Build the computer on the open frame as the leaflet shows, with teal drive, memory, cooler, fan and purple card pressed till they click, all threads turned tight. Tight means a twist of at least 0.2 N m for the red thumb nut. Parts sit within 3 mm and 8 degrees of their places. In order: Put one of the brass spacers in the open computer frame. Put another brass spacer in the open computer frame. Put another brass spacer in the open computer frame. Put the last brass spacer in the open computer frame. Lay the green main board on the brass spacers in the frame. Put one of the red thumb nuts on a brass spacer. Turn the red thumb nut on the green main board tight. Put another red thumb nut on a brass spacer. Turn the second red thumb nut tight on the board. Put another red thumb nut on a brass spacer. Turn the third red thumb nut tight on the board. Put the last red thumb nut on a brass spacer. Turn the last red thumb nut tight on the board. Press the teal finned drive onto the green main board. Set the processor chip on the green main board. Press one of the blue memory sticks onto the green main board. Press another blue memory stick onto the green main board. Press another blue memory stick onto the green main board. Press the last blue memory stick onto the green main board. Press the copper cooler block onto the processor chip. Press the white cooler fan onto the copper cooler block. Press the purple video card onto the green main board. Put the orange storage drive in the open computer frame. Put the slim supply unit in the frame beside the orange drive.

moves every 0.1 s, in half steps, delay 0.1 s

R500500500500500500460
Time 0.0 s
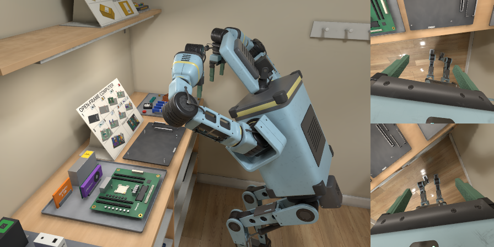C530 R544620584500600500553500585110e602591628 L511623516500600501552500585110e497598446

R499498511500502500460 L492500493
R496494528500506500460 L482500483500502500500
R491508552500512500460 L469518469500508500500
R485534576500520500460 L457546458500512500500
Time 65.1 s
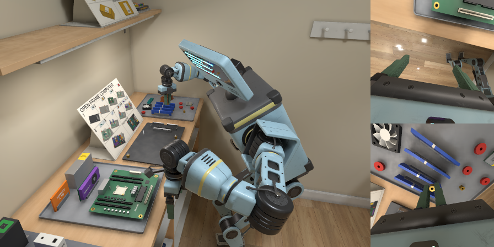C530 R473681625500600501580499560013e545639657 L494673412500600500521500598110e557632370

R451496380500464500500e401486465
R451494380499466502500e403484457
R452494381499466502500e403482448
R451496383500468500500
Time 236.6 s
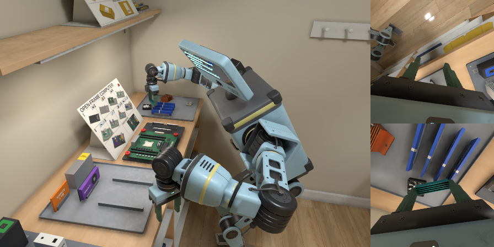C530 R451682630500600502554502416079e525639650 L489672399499600500418499442058e559630370

R530500377499414497500e479494488
R530498377499412497500e467498481
R530500377499408497500e463498479
R530498377498408499500
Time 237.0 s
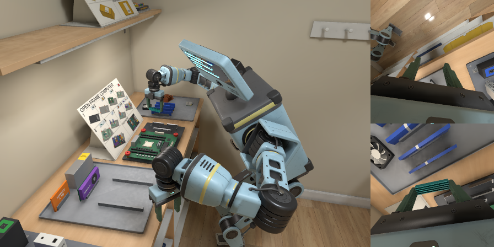C530 R458681600500600501596500473079e519638647 L489672399499600500418499442058e559631370

R530498377498410499500
R530498377498410499500
R531498380498412499500
R531498380498416499500
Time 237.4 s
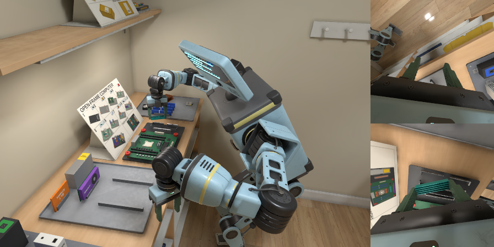C530 R464681577500600501595500532079e510638641 L489672399499600500418499442058e559631370

R531498380499420497500e434496430
R529498379501424498500e435492424
R529496379500430500500e438492414
R531498380498436499500
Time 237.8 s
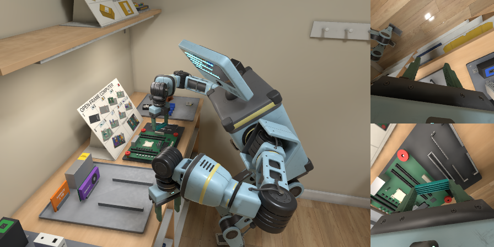C530 R470680551501600501561499579079e495638626 L489672399499600500418499442058e559631370

R530502382498444499500
R528512394498454499500
R522520412500468500500
R513528445499482502500
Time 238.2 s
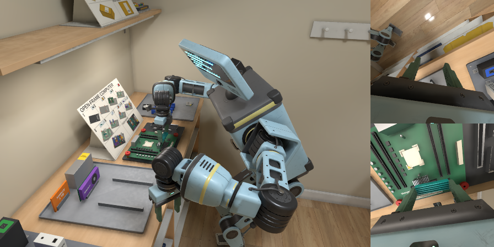C530 R476682527501600501526499597079e484638605 L489672399499600500418499442058e559630370

R506530478
R502520497498500499500
R500508500
hold
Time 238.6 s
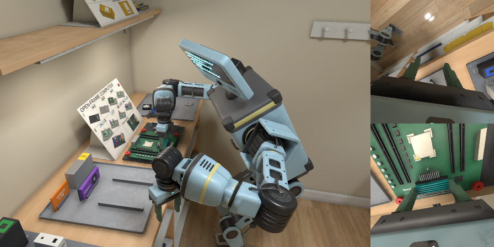C530 R477687522501600500521500598079e481641599 L489671399499600500418499442058e559630370

hold
R499502502
R499504502
R500506500
R500506500
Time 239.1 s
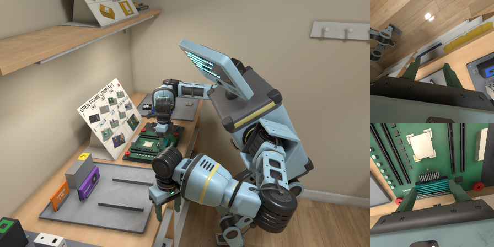C530 R477687522501600500521500598079e482641599 L489672399499600500418499442058e559630370

R500508500
R500508500
R500514500
R500520500e500504504
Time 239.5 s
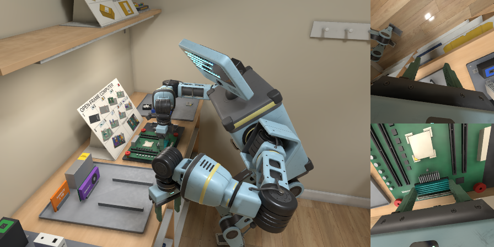C530 R477689522501600500521500598079e482642599 L489672399499600500418499442058e559630370

R500528500
R499534502
R499536502
hold
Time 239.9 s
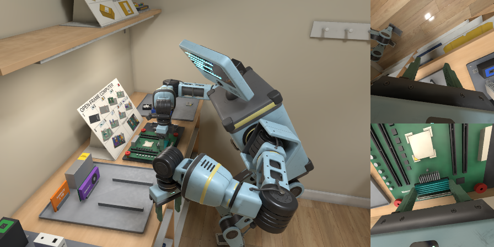C530 R477689522500600499521501598079e482642599 L489671399499600500418499442058e559631370

hold
R500522500
R500510500
R500502500
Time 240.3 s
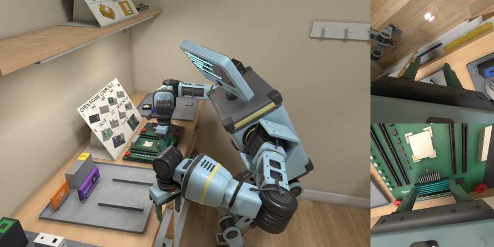C530 R477689522500600500521500598079e482642599 L489672399499600500418499442058e559631370

R500498500
R500496500
hold
hold
R500496500501500498511
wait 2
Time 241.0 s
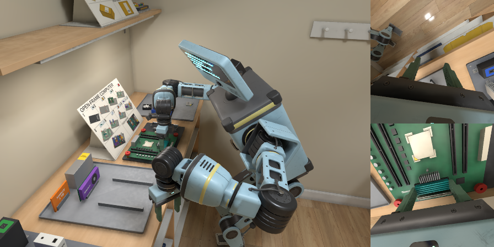C530 R477689522500600500521500598087e481642599 L489671399499600500418499442058e559631370

hold
R500490504500502500500
R503468511500504500500
R506458538499510502500
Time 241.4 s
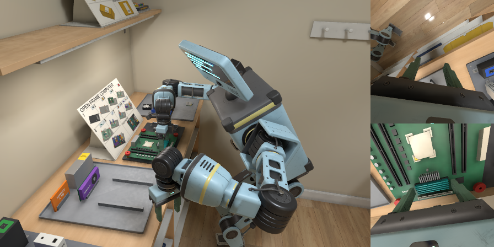C530 R477688522501600500522500598090e482641599 L489672399499600500418499442058e559631370

R509466578501518503500
R511482610503526504500
R513492624503530506500e558492613
R515500628503536506465e571494614
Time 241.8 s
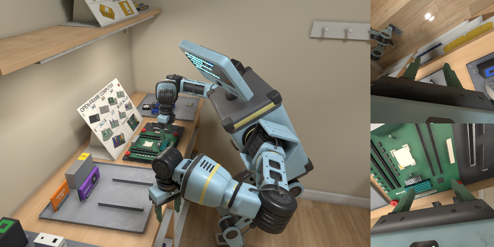C530 R479681537499600500534500594090e487638613 L489672399499600500418499442058e559631370

R517502629505540507500e582498611
R519504630506542506500e591500600
R520502628506544506500
R521502629508548507500
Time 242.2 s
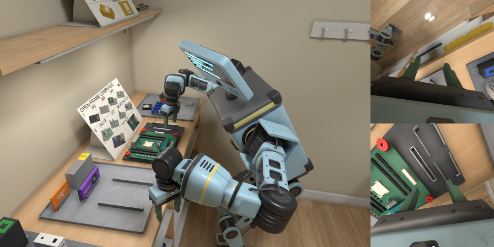C530 R483681565494600504559500581061e505637637 L489672399499600500418499442058e559631370

R524502628509548505500
R527502628509548505500
R530502630509548505500
R533502629510546503500
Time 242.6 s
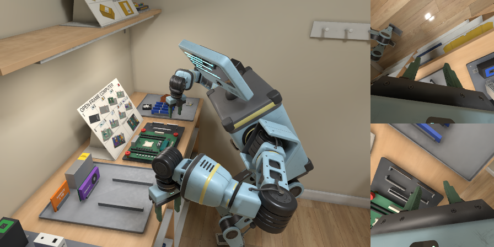C530 R488681592492599512584500555055e530638653 L489672399499600500418499442058e559631370

R534500627511546501500
R537500626511544501500e614500518
R542502625509542500500e612502508
R545502624508538502500e604506499
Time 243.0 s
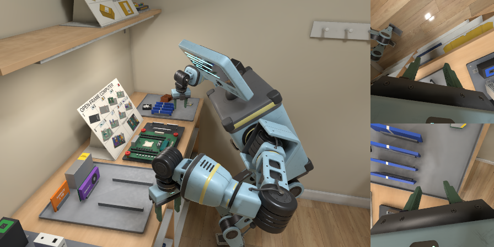C530 R497681624497597522598498520055e562638659 L489672399499600500418499442058e559631370

R545502624509534500500e598488493
R540508617507530499500
R536516603505524498500
R526522577504516500500
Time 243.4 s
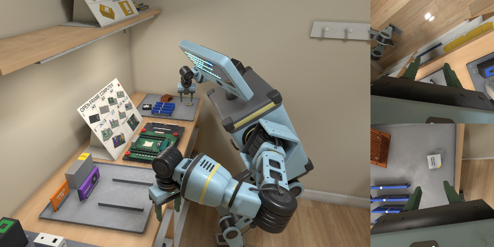C530 R505682647503596527600498497055e577636657 L489671399499600500418499442058e559630370

R512528544
R505524516
R500512504
hold
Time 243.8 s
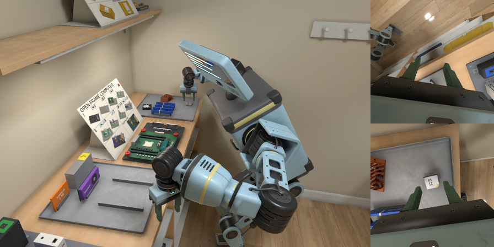C530 R509687658505596528600498490055e584635656 L489672399499600500418499442058e559631370

hold
hold
R497508501498500499500
R498514503
R500520504e496504500
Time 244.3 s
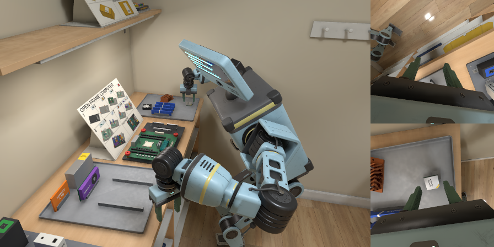C530 R509689658505596528600498490055e583635656 L489672399499600500418499442058e559630370

R502522505e500508500
R502520505
R500516504500500500500
R500512504
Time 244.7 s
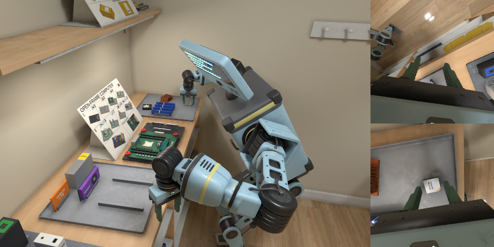C530 R509693659505596528600498490055e583636656 L489671399499600500418499442058e559630370

R499506502
R500502500
R500502500500500500478
hold
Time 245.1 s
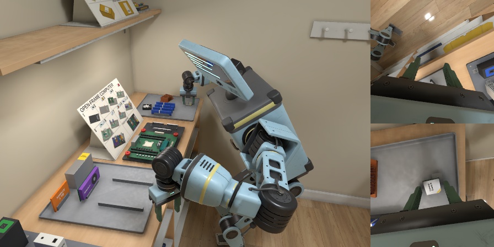C530 R509694660505596528599497490055e583636656 L489672399499600500418499442058e559630370

R500500500
hold
hold
hold
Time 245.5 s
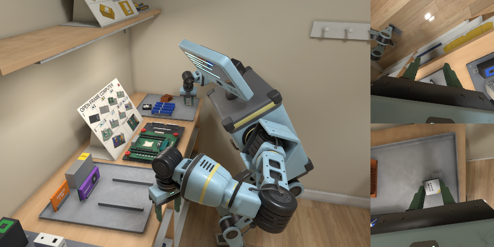C530 R509695660505596528599497490037e583636656 L489672399499600500418499442058e559630370

R500476500
R497452494500500500495
R485444462498500499500
R472452424496502500500e450508511
